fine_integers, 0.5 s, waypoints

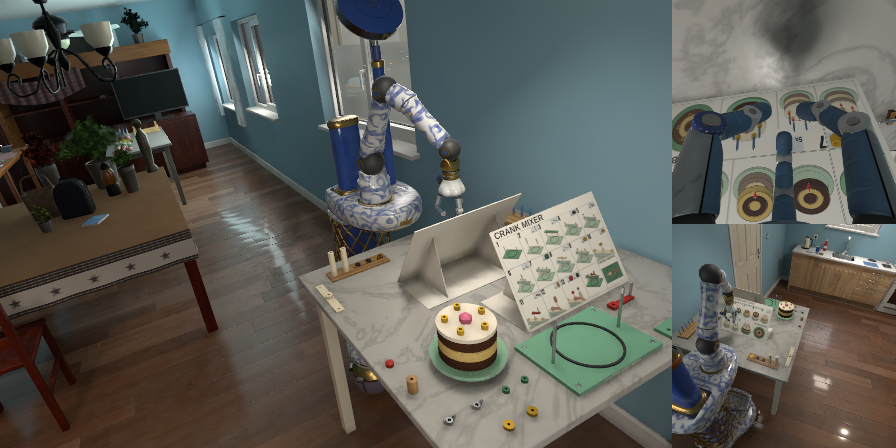R 448 103 169, 0 0 -100, 64 77 0, 30, tips 0 -23 146, 20 11 146, -20 12 146. Base. Camera 1644 -820 876, -85 33 -41, 42 89 -16
44772,10323,16941,10717,29508,-42,2956,0,-2284,14630,1991,1120,14646,-1951,1153,14610,0,0,0

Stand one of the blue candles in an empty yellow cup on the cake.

44289,30158,14868,5732,30909,89,2953,0,-2218,14627,2003,1054,14643,-1955,1165,14605,-2,-5,0
